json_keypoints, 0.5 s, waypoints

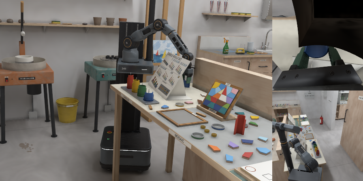R 341 439 901, -1 0 -100, 82 57 -1, 55. Base. Camera 2606 -2 1426, -96 3 -27, 1 100 5
{"arm": {"points": [341.2, 439.6, 1020.9, 309.5, 417.8, 901.1, 371.7, 460.6, 900.7]}, "base": [0.0, 0.0, 0.000]}

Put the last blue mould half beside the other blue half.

{"arm": {"points": [286.9, 435.5, 1098.5, 255.9, 423.6, 978.8, 316.5, 445.5, 978.2]}}
